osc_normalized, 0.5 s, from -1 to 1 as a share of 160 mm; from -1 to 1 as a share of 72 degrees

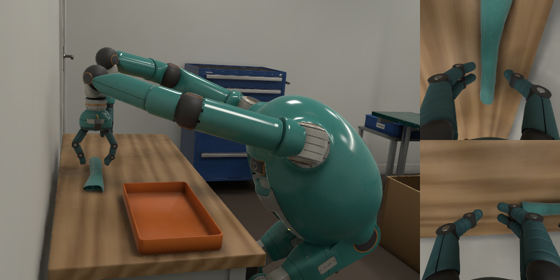R 626 -184 93, 0 -1 -100, 0 100 -1, 25, tips 0 -22 145, 12 21 147, -12 20 147. L 662 10 51, 0 0 -100, 100 1 0, 50, tips 0 34 146, 12 -33 147, -12 -33 146. Base. Camera 683 1329 422, -26 -94 -22, -97 25 7

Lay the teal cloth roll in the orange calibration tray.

[0.000, 0.000, 0.000, 0.000, 0.000, 0.000, 0.60, 0.000, 0.000, 0.000, 0.000, 0.000, 0.000, 0.000, 0.000, 0.000, -0.001, 0.002, -0.182, -0.001, -0.002, -0.005, 0.20, 0.000, 0.000, 0.000, 0.000, 0.000, 0.000, 0.000, 0.000, 0.000, 0.000, 0.000, 0.000]
